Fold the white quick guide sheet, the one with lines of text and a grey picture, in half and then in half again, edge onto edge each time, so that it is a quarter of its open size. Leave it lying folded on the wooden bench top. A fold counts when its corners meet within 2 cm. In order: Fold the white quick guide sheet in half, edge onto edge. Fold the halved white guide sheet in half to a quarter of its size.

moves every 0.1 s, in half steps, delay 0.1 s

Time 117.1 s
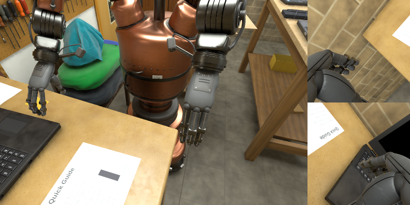C543 R429597353500600500472500404081t513490603i518589604m503590605r489590602e452488419 L523576317500600500529500596081t513510603i518411604m503411605r489410602e552483398

hold
Lt506497501i500497499m500499500
Lt531478501i501492497m500492499r500497499
Lt549452489i503479488m500481496r499489496
Lt543430472i504473481m500470487r497477487
Lt511424460i504477481m500471483r496474483
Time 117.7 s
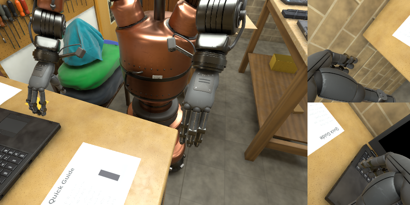C543 R429597353500600500472500404081t513490603i518589604m503590605r489590602e452488419 L523576317500600500529500596072t552482601i519398598m503397603r489403600e552483398

Lt490445468i502486486m500484489
Lt483470482i501495494m500492493
Lt488489494m500495495r499496495
Lt492495499i500497496r500501501
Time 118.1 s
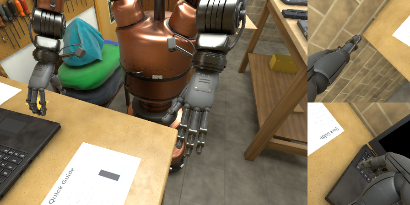C543 R429597353500600500472500404081t513490603i518589604m503590605r489590602e452488419 L523576317500600500529500596026t553416564i522382584m503375589r485381584e552483398

Li500499499r501503503
Lr501503503
Li500500501
Li500501501
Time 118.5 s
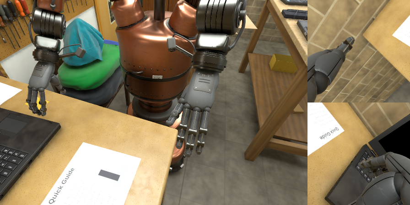C543 R429597353500600500472500404081t513490603i518589604m503590605r489590602e452488419 L523576317500600500529500596024t547413563i522382585m503371586r486383586e552483398

Li500502502
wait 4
Rt501500500i500501500
Rt517510502i501506498m500503500r500501500
Rt542535496i502514493m500511497r499507497
Rt550560481i504526483m500527491r498514494
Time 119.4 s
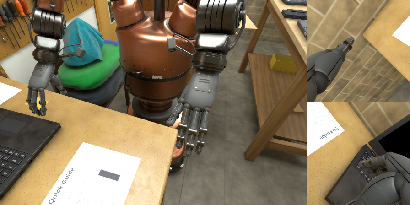C543 R429597353500600500472500404081t530499605i519594602m503593605r489592602e452488419 L523576317500600500529500596023t547413563i522383586m503371586r486383586e552483398

Rt530576465i504524482m500533484r497525485
Rt497569462m500526484r497520488
Ri501507493m501511490r498517487
Rm501505494
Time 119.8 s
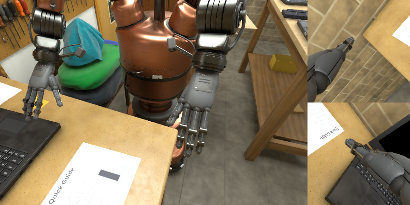C543 R429597353500600500472500404029t557580565i522617586m503626589r486617587e452488419 L523576317500600500529500596023t547413563i522383586m503371586r486383586e552483398

Rt489507498i500503496r499505495
Rt495503499i499499501r500499500
Ri499499501m500501499r500499500
Rr500498502
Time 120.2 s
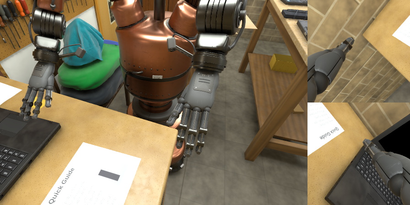C543 R429597353500600500472500404023t547587563i521617586m504628586r486620584e452488419 L523576317500600500529500596023t547413563i522383586m503371586r486383586e552483398

Rr500498502
hold
hold
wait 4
R534524498496490501500 L514524502499514502500
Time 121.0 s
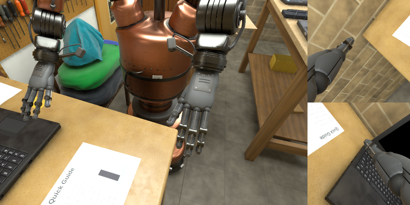C543 R429597353500600500472500404023t547587562i521616586m504629585r486618586e452488419 L523576317500600500529500596023t547413563i522383586m503371586r486383586e552483398

R569550494491482501500 L530548505497530503500
R584562492491478503500i501502498 L541558504496534505500
R582560492491478501500 L537556503496534507500
R577560494491478501500 L532556506494536506500
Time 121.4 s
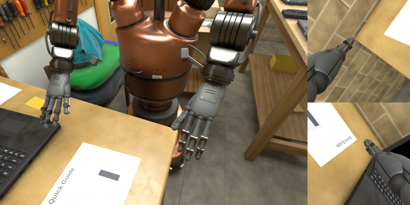C543 R443608352499600495485495401023t547587562i522617586m504629585r486618586e464497410 L529587318498600499548502588023t547413563i522383586m503371585r486383586e572493392

R571558493491480501500i500499500 L534554506494534505500
R552556487494488500500i500499501 L537554503496534505500
R529554482498496499500i500498501 L537556503496534505500
R515552479e520552477 L537554503496534507500
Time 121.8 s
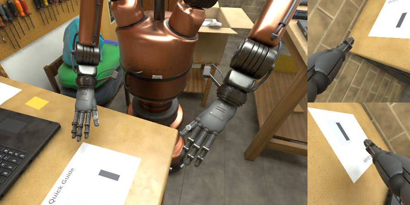C543 R457620349500599490496490401023t547587562i522617585m504629585r486618586e472508403 L536599319493600497569507572023t547413563i522383586m503371585r486383586e594515390

R510548480 L534554504496534507500
R508530488 L536554505494534506500
Ri500500501 L536556505494534505500
L534556504496534505500
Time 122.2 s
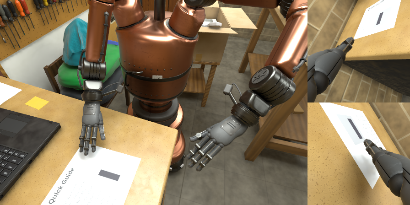C543 R459629346500599490496490401022t547587562i522616586m504629585r486618586e475515400 L543611319487599496585513552023t547413563i522383586m503371585r486383586e606540394

Ri499500500 L532556504496534505500
L534556504494534505500
L534556504495534503500
Ri500501500 L534556504497534503500
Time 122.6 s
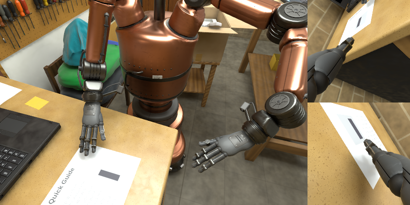C543 R459629346500599490496490401022t547587562i521616586m504629585r486618586e475515400 L551624320482598496594518528023t547413563i522383586m503371585r486383586e605558394

L530550503496532505500
L518532501497520503500
hold
hold
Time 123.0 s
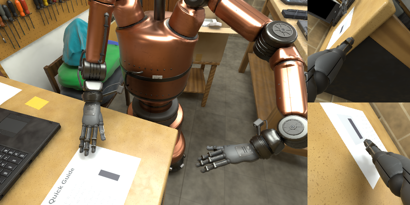C543 R459629346500599490496490401023t547587562i521617586m504629585r486618586e475515400 L556633321479598498597521509023t547413563i522383586m503371585r486383586e599565391

hold
hold
hold
R501512502499498502500
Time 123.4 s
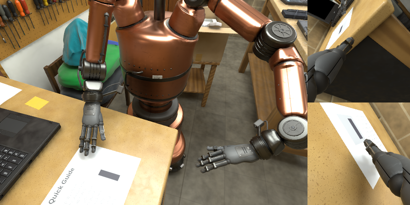C543 R459629346500599490496490401023t547587562i521616586m504629585r486618586e475515400 L556633321479598498597521509023t547413563i522383586m503371585r486383586e599565391

R503524505
R501524504
R499518502
R500512500
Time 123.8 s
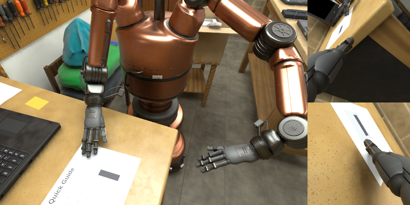C543 R459633346499599489497489401023t547587562i521617585m504629585r486618586e476519399 L556633321479598498597521509023t547413563i522383586m503371585r486383586e599565391

R499512502
R499510502
Ri501498501
hold
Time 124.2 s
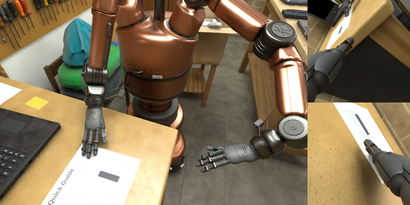C543 R459634346499599488497488401024t547587562i521619584m504629585r485619584e476521399 L556633321479598498597521510023t547413563i522383586m503371585r486383586e599565391

Ri501497503
hold
hold
R517506512
R542506527
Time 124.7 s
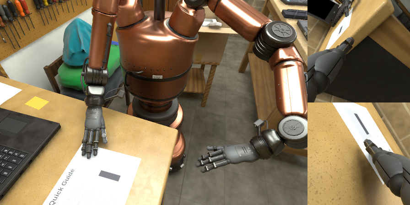C543 R459634346499599488497488401024t547587562i521619584m504629585r486620584e477521399 L556633321479598498597521510023t547413563i522383586m503371585r486383586e599565391

R558504537504500499500
R561504540
R561506540
R561506540504500499500
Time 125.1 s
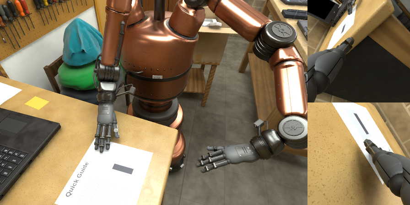C543 R471634353499599488496488401024t547587562i521619584m504629585r485620584e489519402 L556633321479598498597521510023t547413563i522383586m503371585r486383586e599565391

R561506540504502499500e560498523
R561506540e561500525
R561506540e558496528 L495512503
R561504540 L489528503
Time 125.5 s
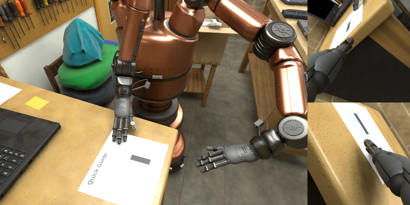C543 R484634361499599488495488401024t547587562i521619583m504629585r485620584e502519408 L556633321479598498597521510023t547413563i522383586m503371585r486383586e599566391

R561504540504500499500 L484540505
R562506538 L479546506
R543506530 L470534510
L457514512
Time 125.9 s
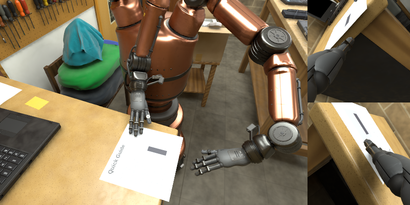C543 R496634368500599488495488401024t547587562i521619584m504629585r485620584e512518414 L552642322479598498597521510023t547413563i522383586m503371585r486383586e596571391

L454496513
L464482510e509492505
L477470506
L489460503
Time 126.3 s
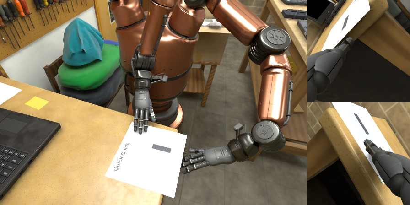C543 R497634369500599488495488401024t547587562i521619584m504629585r486620584e512518414 L543640325479598498597521509023t547413563i522383586m503371585r486383586e598569391

L488456505
L479458506
L472456508501500496500
L470450510501500490500
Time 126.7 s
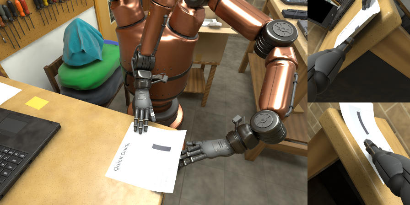C543 R497634369500599488495488401024t547587562i521619583m504629585r486620584e512518414 L540631326480598498597520510023t547413563i522383586m503371585r486383586e601561391

L463448512500500492500
L454454513
L447462515502500492500
L440466517503500484500e476444476
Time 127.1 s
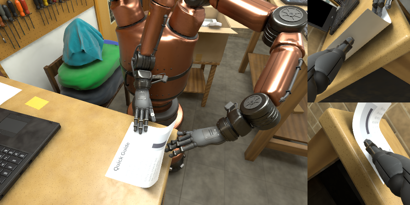C543 R497634369499599488495488401024t547587562i521619583m504629585r486620584e512518414 L531621328485599498598515510023t547413563i522383586m503371585r486383586e600550388

L433476519502500480500
L433492519501500482500
L441506515501500484500
L454518513502500486500
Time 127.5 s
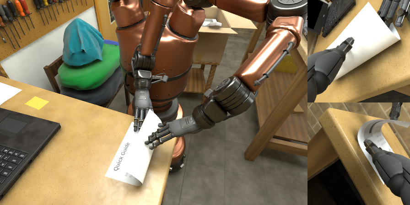C543 R497634369500599488495488401024t547587562i521619583m504629585r486620584e512518414 L517617333499600500599501510023t547413563i522383586m503371585r486383586e591539382

L465522510502500488500
L475520505501500490500
R501498502 L487514502500502494500
R501490504
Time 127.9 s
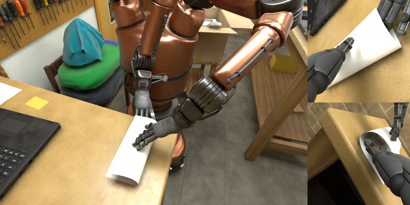C543 R497634369500599488495488401024t547587562i521619584m504629585r486620584e512518415 L511621335508600501599492510023t547413563i522383586m503371585r486383586e583537378

R508488523i500498502 L499500502500500500500
R514490548
R519492562 L497504503
R520492565 L493512504
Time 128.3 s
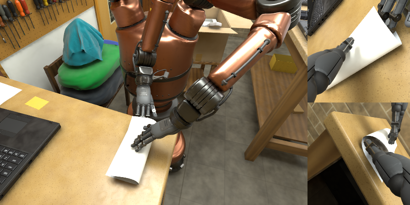C543 R499632376500599489495489401023t547587562i521616586m504629585r486618586e515515419 L511622335508600501599492509023t547413563i522383586m503371585r486383586e583537378

R515478553 L486516504
R510458535 L484518504
R505462518e506464527 L484518505
L484516505
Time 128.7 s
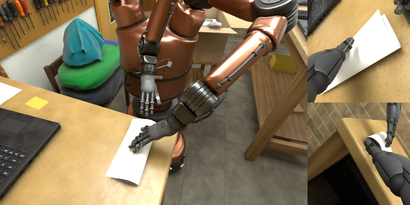C543 R502626386500599489495489401023t547587562i521616586m504629585r486618586e519508425 L508626336508600501599492509023t547413563i522383586m503371585r486383586e580539376

L489512503
hold
hold
hold
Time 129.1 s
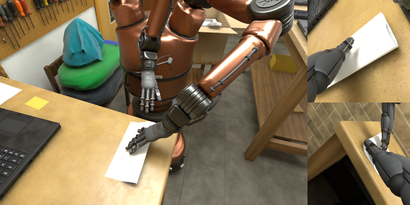C543 R502625386499599490495490401023t547587562i521616586m504629585r486618586e519508425 L506628336508600501599491509023t547413563i522383586m503371585r486383586e579540376

hold
hold
R500498500 L502500499
R501496496502502501500 L504502499
